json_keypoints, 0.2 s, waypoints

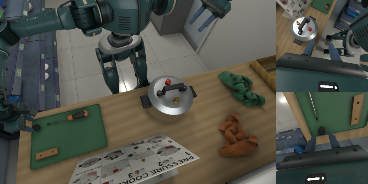R 279 -626 899, -1 0 -100, 98 -20 -1, 42. L 333 183 1198, 0 -67 -74, -100 0 0, 48. Base. Camera 677 -347 1552, -41 31 -86, 51 86 7
{"right": {"points": [280.8, -626.4, 1019.0, 248.9, -619.8, 899.4, 309.8, -632.5, 898.6]}, "left": {"points": [332.9, 263.7, 1286.8, 298.8, 183.3, 1197.8, 366.6, 183.5, 1197.5]}, "base": [0.0, 0.0, 0.000]}

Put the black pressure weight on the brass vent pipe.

{"right": {"points": [280.7, -626.3, 1012.0, 248.9, -619.8, 892.4, 309.8, -632.4, 891.6]}, "left": {"points": [332.9, 263.6, 1286.9, 298.8, 183.4, 1197.8, 366.6, 183.5, 1197.5]}}
